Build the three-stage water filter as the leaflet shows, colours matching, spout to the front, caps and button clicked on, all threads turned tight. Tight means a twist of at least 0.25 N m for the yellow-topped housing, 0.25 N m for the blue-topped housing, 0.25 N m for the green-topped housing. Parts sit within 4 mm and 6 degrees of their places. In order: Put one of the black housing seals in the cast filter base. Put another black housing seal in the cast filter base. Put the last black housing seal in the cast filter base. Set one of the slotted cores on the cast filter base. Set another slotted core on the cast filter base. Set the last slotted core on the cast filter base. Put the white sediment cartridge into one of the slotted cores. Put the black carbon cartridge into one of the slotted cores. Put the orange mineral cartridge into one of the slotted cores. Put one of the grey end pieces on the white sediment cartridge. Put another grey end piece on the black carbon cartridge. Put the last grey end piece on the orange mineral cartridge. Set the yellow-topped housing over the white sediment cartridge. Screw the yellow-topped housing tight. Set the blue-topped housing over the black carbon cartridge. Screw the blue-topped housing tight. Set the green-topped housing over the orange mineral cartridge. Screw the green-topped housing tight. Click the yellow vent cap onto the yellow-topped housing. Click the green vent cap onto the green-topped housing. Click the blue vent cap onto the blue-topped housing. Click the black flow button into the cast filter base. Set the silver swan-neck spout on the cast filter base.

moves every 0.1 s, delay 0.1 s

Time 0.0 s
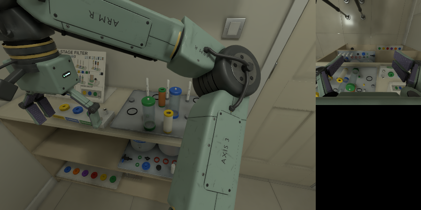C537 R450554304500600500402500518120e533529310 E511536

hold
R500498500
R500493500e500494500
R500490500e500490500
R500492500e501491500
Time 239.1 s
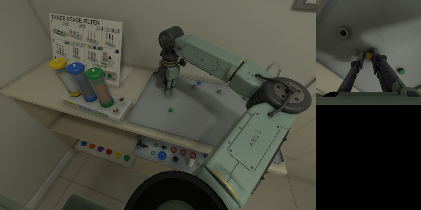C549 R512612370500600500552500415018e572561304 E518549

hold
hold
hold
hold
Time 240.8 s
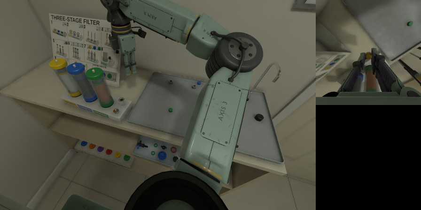C549 R470581367500600500553500415016e543543319 E518549

R439464496500499501500
R439466496
R438468496e435488505
R437471496
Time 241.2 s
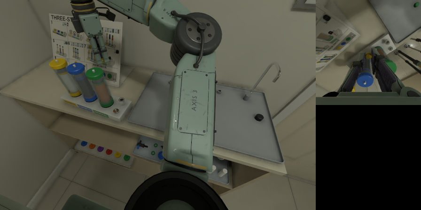C549 R443565365500600499554500416016e520535323 E518549

R435479496501499500500
R433487496
R438495496
R448501497
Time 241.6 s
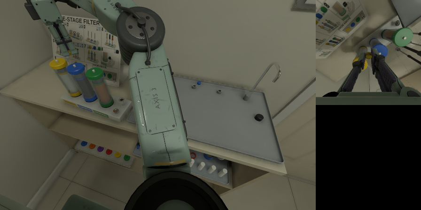C549 R416557363500600499555499416016e490532322 E518549

R467508499
R482513500
R493510501
R498504501
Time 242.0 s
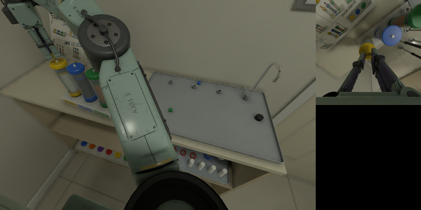C549 R404560362500600500554500416016e473534317 E518549

hold
hold
R500506501
R500511501
R501512501
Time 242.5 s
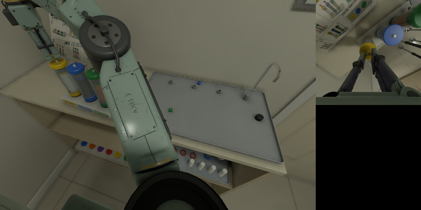C549 R403561363500600500554500416016e474535318 E518549

R501510500
R500509500
R500508501
R500507501
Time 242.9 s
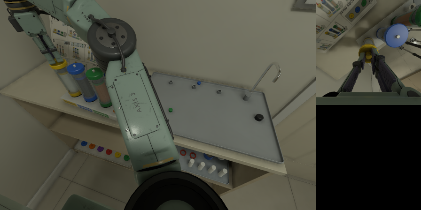C549 R403565363500600501555501416016e476536320 E518549

hold
hold
R500505501
R500502501
R500499501
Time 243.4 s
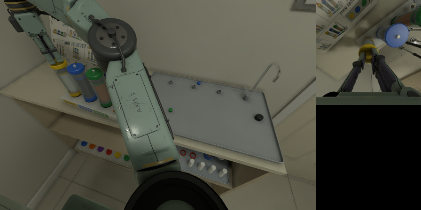C549 R403565363500600501555501416016e476536320 E518549

R500498501
R500497501
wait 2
R500498500
R500499500500500500512
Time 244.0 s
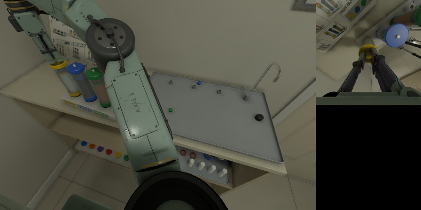C549 R403565363500600500555500416016e475536319 E518549

hold
hold
R500500500
hold
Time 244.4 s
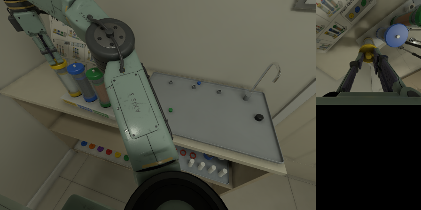C549 R403564363500600500555500416028e475536319 E518549

hold
R505489499
R511478498500500500504
R525476495
R539485493
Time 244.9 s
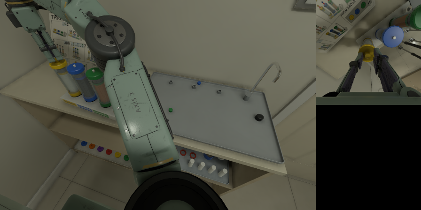C549 R405560362500600500555500416028e476534318 E518549

R555494491
R565501488500501500500
R569504486
R569506486e574503497
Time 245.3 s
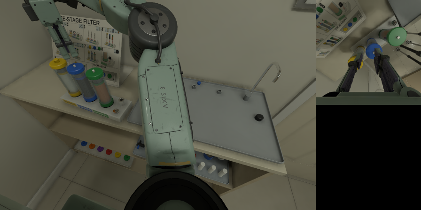C549 R425557359500600501554501416032e501530322 E518549

R569510487e571508493
R568516487e569512489
R566524487e567516486
R563531487498501500500e563521483
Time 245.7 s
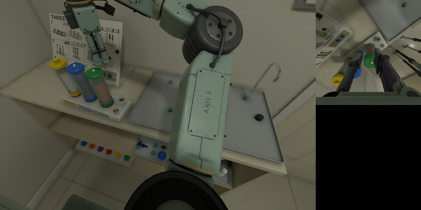C549 R453560353499600501554502416032e530532319 E518549

R560535488e558524481
R560538489499501499500e557527477
R559537489e553528474
R559537488e551520464
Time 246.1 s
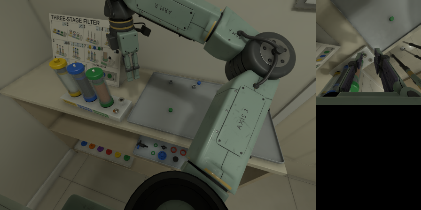C549 R475572349499600501553501415032e556541311 E518549

R558537488e547513457
R558537488
R550533490499501500500e533512460
R540530492e525504463
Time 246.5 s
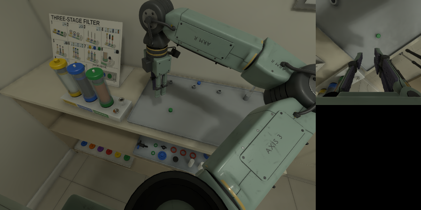C549 R502589344500600501553501415032e575549295 E518549

R526526495e515502475
R512521498e508507490
R504514499
hold
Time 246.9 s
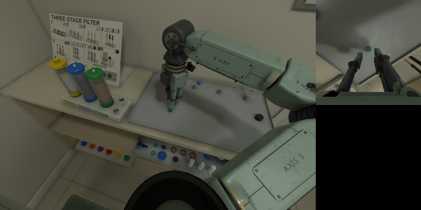C549 R514600342500600500552500415032e583552285 E518549

hold
hold
R500508501
R500517500
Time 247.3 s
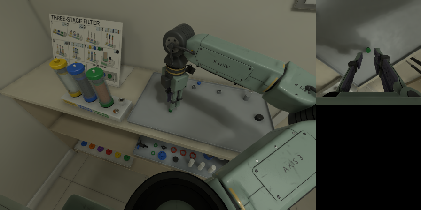C549 R514602342500600500552500415032e583553284 E518549

R500522500
R500521500
R500517500
R500514500
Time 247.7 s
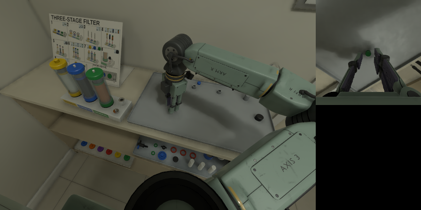C549 R514609342500600500552500415032e584556285 E518549

hold
hold
R500500500
R500500500500500500476
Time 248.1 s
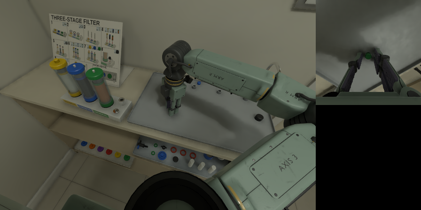C549 R514613342500600500552500415032e584558285 E518549

hold
hold
hold
hold
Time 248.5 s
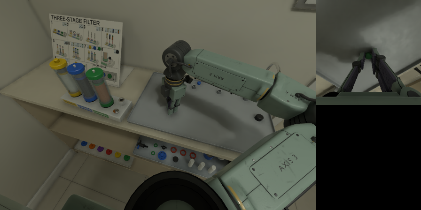C549 R514613342500600500552500415017e584558285 E518549

hold
hold
hold
hold
hold
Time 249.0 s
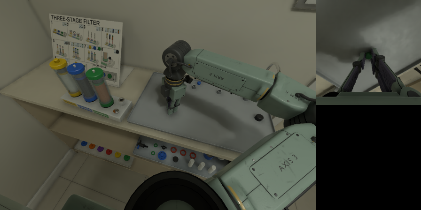C549 R514613342500600500552500415016e584558285 E518549

R498490500
R495479500
R486470501
R476467502500499500500
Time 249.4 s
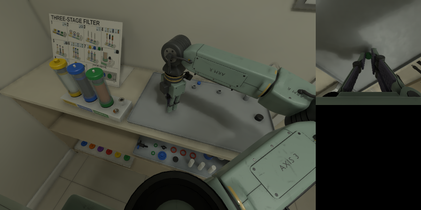C549 R513607342500600500552500414016e583556285 E518549

R464463503
R455459504e470475530
R450457504500499500500e464474532
R448458505e461473530
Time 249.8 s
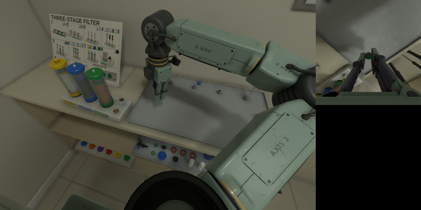C549 R497592343500600500553500415016e575546294 E518549

R448458504e458472527
R448457504e456473525
R449458504500499500500e454485528
R449460505e452490528
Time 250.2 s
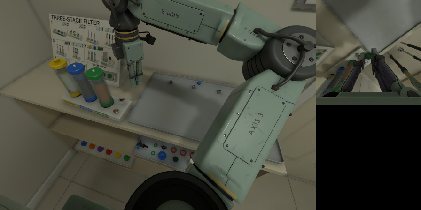C549 R476574345500600500553500415016e558535305 E518549

R447462505e448487523
R446465505501499500500e446482516
R450476504
R457489504501499501500e459498514
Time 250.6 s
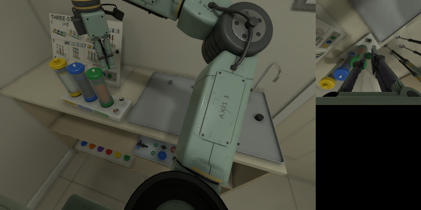C549 R455559346501600500555499416016e537529315 E518549

R469502503e473511516
R483510502e487514513
R493510501
R498504500500500500500
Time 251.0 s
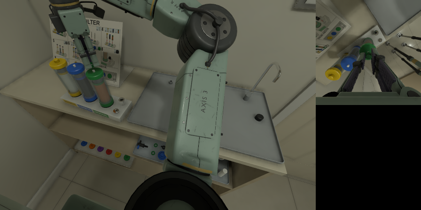C549 R444559347500600500555500417016e524531320 E518549

R500501500
hold
hold
hold
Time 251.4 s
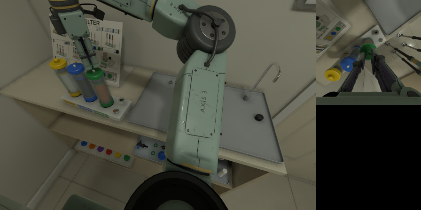C549 R444560347500600500555500417016e524531320 E518549

R500505500
R500510500
R500512500
R500510500
R500509500
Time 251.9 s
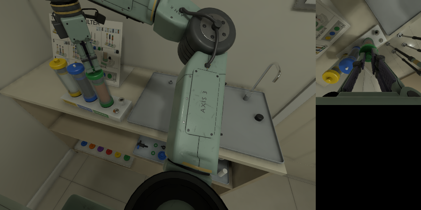C549 R444563347500600500555500417016e525533321 E518549

R500508500
hold
hold
R500505500
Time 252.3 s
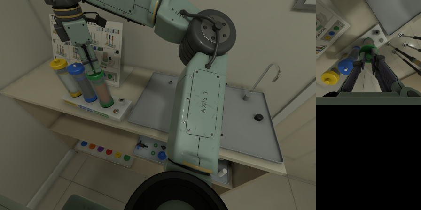C549 R443565347500600501555501417016e525533321 E518549

R500502500
R500500500
R500498500
hold
hold
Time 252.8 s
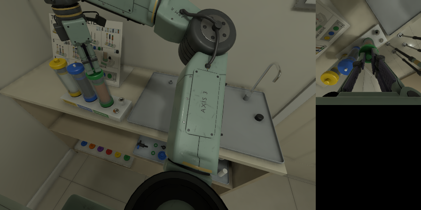C549 R444564347500600500555500417016e525533321 E518549

hold
R500499500500500500512
hold
hold
hold
